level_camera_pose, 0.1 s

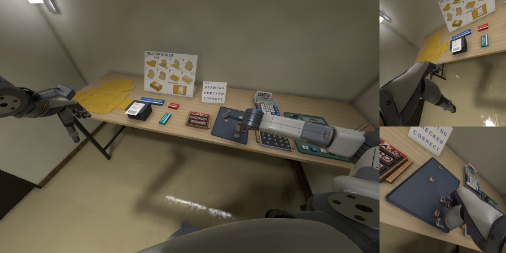R 264 533 459, 0 100 0, 35 0 94, 20, tips 15 23 125, 15 71 126, 7 43 74, -10 40 66, -21 39 59. L -374 316 303, 0 100 0, 26 0 -96, 96, tips 15 12 123, 21 -106 124, 4 -106 125, -13 -107 122, -28 -104 102. Base. Camera 573, 0 73 69, 100 0 0
R566633365500600500535500594020t500500500i500500500m500500500r500500500l500500500 L407579326500600500526500404096t500500500i500500500m500500500r500500500l500500500 B500500500

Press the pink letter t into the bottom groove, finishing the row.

R566633365500600500536500593020t500501500m499500500r500499499l501500499
